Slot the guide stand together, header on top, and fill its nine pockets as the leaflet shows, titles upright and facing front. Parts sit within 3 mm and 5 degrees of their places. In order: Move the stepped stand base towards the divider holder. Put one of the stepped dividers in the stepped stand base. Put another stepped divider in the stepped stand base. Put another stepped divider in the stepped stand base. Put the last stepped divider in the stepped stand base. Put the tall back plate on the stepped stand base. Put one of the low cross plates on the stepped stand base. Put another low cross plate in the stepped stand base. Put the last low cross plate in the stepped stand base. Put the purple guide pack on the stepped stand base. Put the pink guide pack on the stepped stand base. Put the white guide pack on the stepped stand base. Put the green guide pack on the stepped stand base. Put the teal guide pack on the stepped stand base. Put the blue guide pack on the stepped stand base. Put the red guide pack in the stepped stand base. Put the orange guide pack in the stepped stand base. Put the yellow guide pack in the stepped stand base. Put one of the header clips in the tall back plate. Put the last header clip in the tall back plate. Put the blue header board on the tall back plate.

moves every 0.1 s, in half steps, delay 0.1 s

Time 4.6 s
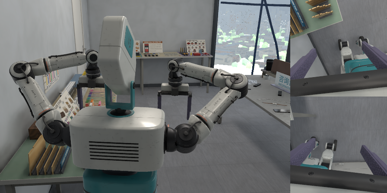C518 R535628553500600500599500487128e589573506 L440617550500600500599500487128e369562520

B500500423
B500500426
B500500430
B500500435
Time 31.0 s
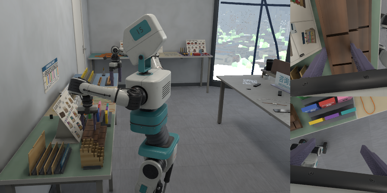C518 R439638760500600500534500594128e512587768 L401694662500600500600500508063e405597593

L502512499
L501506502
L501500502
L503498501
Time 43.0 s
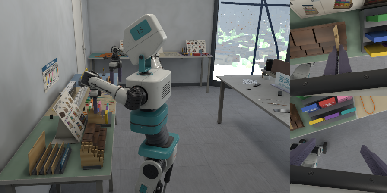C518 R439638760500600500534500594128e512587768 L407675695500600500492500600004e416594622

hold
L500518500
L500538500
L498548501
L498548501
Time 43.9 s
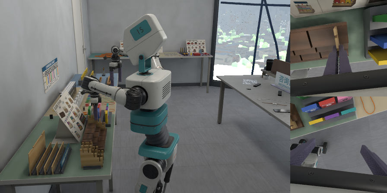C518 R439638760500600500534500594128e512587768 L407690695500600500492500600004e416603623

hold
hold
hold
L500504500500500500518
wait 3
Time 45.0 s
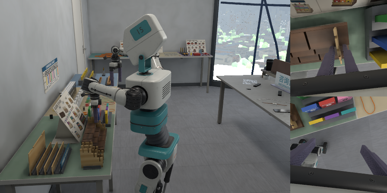C518 R439638760500600500534500594128e512587768 L407692695500600500492500600022e415604624

L501440494e499462488
L502418482e495448475
L504422456e486442451
L507450422
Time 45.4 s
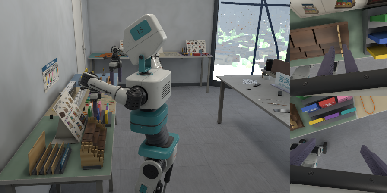C518 R439638760500600500534500594128e512587768 L407678692499600500492500600022e415596620

L510476398
L510490391
L512498390e483476400
L511502388e490478400
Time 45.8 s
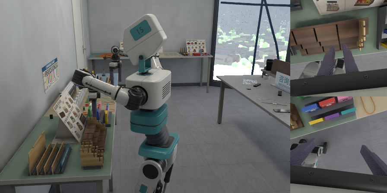C518 R439638760500600500534500594128e512587768 L410673671499600501492499600022e410587600

L513502387e495486397
L511504388e500492398
L511504388e509496399
L511504388e515500395
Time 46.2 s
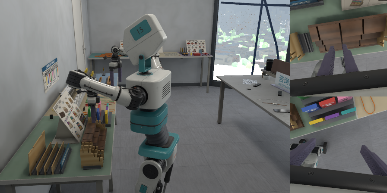C518 R439638760500600500534500594128e512587768 L413673646499600501492499600022e409583577

L512504390
L511504388
L510504387
L511506388
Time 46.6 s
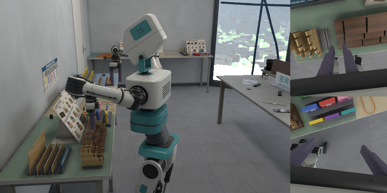C518 R439638760500600500534500594128e512587768 L416673622500600501492499600022e414585553

L512512400e554532402
L509520421e547536427
L505522448e529540454
L502522474e510530479
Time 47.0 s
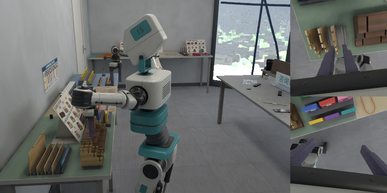C518 R439638760500600500534500594128e512587768 L418676603500600501492499600022e426593531

L500516493e497516499
Le497504502
L500502500
hold
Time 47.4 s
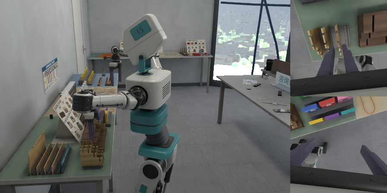C518 R439638760500600500534500594128e512587768 L418679601500600500492500600022e427597528

hold
L499522498
L499546498
L500558500e487528509
L500558500e487530509
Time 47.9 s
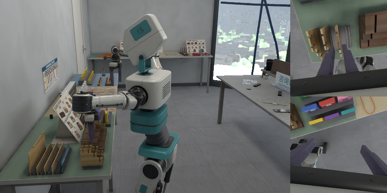C518 R439638760500600500534500594128e512587768 L418684601500600500492500600022e426599529

L501544502e490522510
L500526500
hold
L500502500
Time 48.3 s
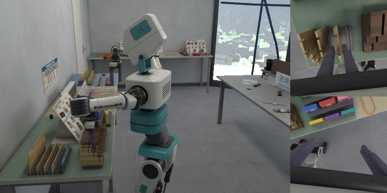C518 R439638760500600500534500594128e512587768 L418694601500600500492500600022e424603530

hold
L500500500500500500478
L500500500
hold
hold
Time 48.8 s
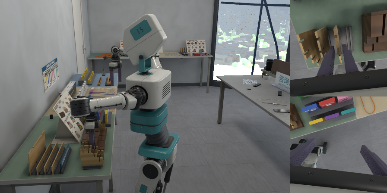C518 R439638760500600500534500594128e512587768 L418694601500600500492500600014e424604530

hold
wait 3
L500478500
L500454500
L500426500
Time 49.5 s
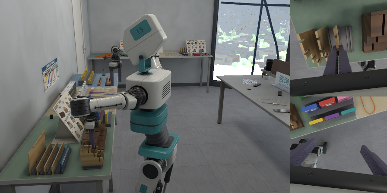C518 R439638760500600500534500594128e512587768 L418692601500600500492500600004e424603529

L499408506
L498406526e493456522
L495414549e474446547
L491430572e462442572
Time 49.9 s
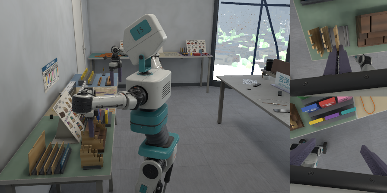C518 R439638760500600500534500594128e512587768 L418676602500600501492499600004e426597529

L489450590
L488468600
L488482603
L489490604
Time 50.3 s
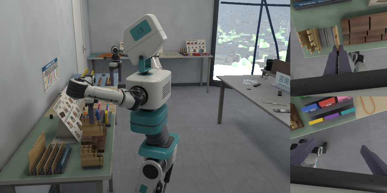C518 R439638760500600500534500594128e512587768 L416662622500600499492501600004e416585548

L487494606e476482603
L487496606e483486603
L487496606e488494600
L487498606e495500598
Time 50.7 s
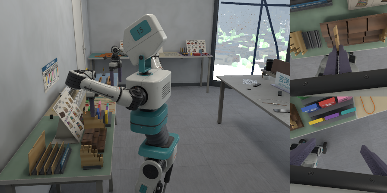C518 R439638760500600500534500594128e512587768 L413660645501600499492501600004e410581572

L485500602
L488504593
L490512577
L491520547
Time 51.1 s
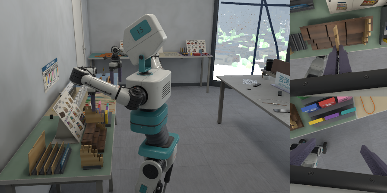C518 R439638760500600500534500594128e512587768 L410660667501600499492501600004e410583593

L494524519
L495520503
L498514501
hold
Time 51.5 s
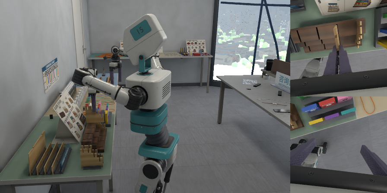C518 R439638760500600500534500594128e512587768 L409664674500600500492500600004e410586600

hold
hold
L499514498
L499530498
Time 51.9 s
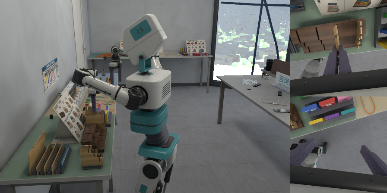C518 R439638760500600500534500594128e512587768 L409665674500600500492500600004e410586600

L499534498e497510502
L499526498
L502516499
L500510500
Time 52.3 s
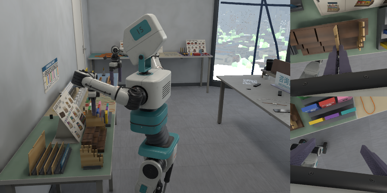C518 R439638760500600500534500594128e512587768 L409671674500600500492500600004e409589600

L500506500
hold
L500500500
hold
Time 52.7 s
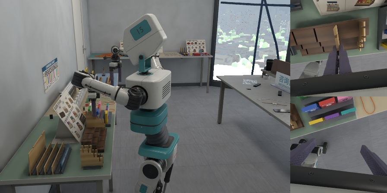C518 R439638760500600500534500594128e512587768 L409673674500600500492500600004e409589600

L500500500
L500504500
L501508502
L501510502
L500508500
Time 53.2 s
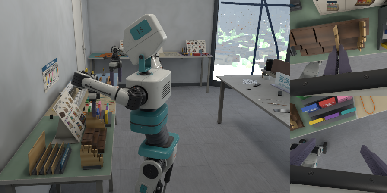C518 R439638760500600500534500594128e512587768 L409674674500600500492500600004e409590601

L500506500
L500506500
hold
hold
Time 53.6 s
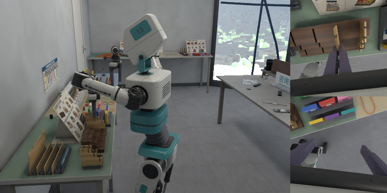C518 R439638760500600500534500594128e512587768 L409676674500600500492500600004e408591601

hold
L500518500
L498536501
L498546501
L498548501
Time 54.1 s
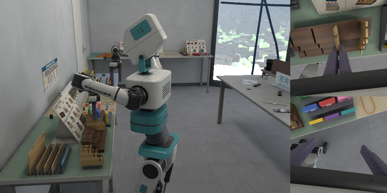C518 R439638760500600500534500594128e512587768 L409680674500600500492500600004e408593602

L499548498e497522507
L500542500e499516506
L500530500e499512506
L500518500e499508503
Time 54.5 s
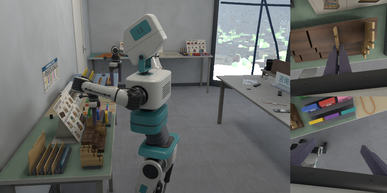C518 R439638760500600500534500594128e512587768 L409690674500600500492500600004e407598603

L500510500
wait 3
L500500500
hold
hold
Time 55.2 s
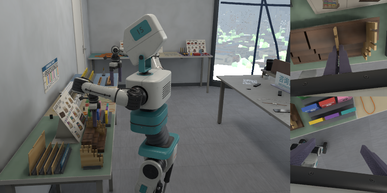C518 R439638760500600500534500594128e512587768 L409692674500600500492500600004e407599604

hold
L500500500500500500518
hold
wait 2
L500494500
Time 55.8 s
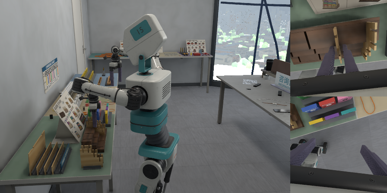C518 R439638760500600500534500594128e512587768 L409692674500600500492500600022e407599604

L500476500
L499452498
L500428493
L504422473
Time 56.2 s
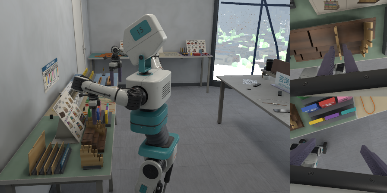C518 R439638760500600500534500594128e512587768 L409684674500600500492500600022e407596602

L505438441e499456438
L509462414e497464415
L510480401e498478405
L510490398e501488402
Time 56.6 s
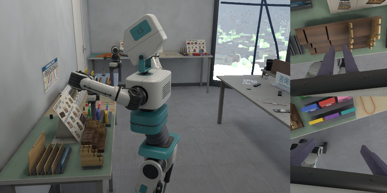C518 R439638760500600500534500594128e512587768 L411673660500600501492499600022e407587589

L510494398e508492402
L512498397e514498401
L512500397e519504400
L511498396e528508399
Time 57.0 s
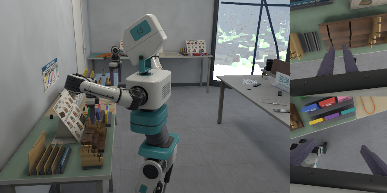C518 R439638760500600500534500594128e512587768 L413671637500600501492499600022e409586567

L511498396e535516399
L512500397e544520397
L510500398
L510504398
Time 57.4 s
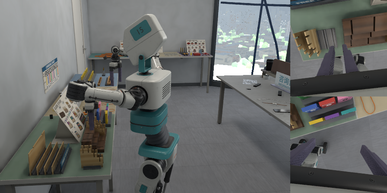C518 R439638760500600500534500594128e512587768 L416671615500600501492499600022e418589543

L510512398
L511520410
L506530435
L502534460
